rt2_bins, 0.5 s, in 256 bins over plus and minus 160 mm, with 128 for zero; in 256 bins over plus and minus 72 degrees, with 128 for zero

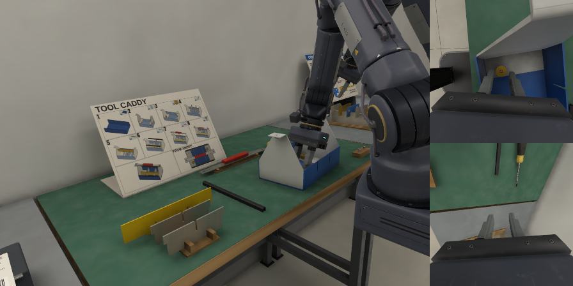R 480 -324 1069, 48 -14 -86, 86 23 45, 31. L 376 65 897, 5 34 -94, 99 -13 0, 31. Base. Camera -103 781 1253, 74 -60 -30, -65 -76 -6

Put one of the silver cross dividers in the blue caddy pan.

0 128 128 128 128 128 128 183 108 123 217 129 128 130 183 128 128 128
